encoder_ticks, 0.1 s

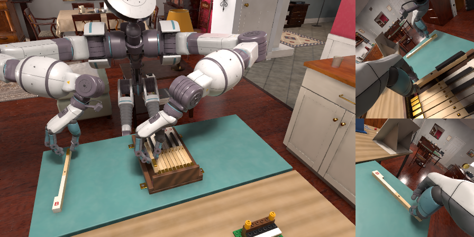R joints 136 53 -103 123 64 -113 136, 667 -287 76, 5 -6 -100, 34 -94 8, 20, tips 21 37 153, 30 78 155, 6 79 155. L joints 138 39 -104 96 113 -46 -34, 786 20 101, 12 -1 -99, -16 99 -3, 7, tips 22 -45 154, 31 -71 156, 6 -72 155. Torso joints 287. Base. Camera 1414 -12 651, -83 16 -54, 18 98 1
3596,2648,877,3451,2775,762,3593,20,21,37,153,30,78,155,6,79,155,3621,2487,864,3143,3339,1529,1661,7,22,-45,154,31,-71,156,6,-72,155,287,0,0,2048

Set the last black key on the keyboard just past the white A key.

3643,2621,815,3409,2870,754,3702,21,22,37,154,30,78,155,6,79,155,3623,2487,862,3143,3341,1530,1660,0,23,-65,148,30,-59,152,6,-66,152,287,0,0,2048
